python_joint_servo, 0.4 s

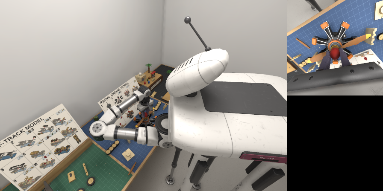R joints -10 93 75 140 76 97 91, 388 -264 160, -1 0 -100, 67 74 -1, 29. Torso joints 620. Base. Camera 283 451 965, 12 -75 -65, -99 -12 -3
arm.servo_j([-0.168, 1.627, 1.307, 2.437, 1.326, 1.691, 1.583])
arm.gripper.move(0.029)
torso.move(0.620)
base.move(0.000, 0.000, 0.000)

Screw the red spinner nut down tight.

arm.servo_j([-0.169, 1.585, 1.298, 2.443, 1.344, 1.720, 2.482])
arm.gripper.move(0.023)
torso.move(0.622)
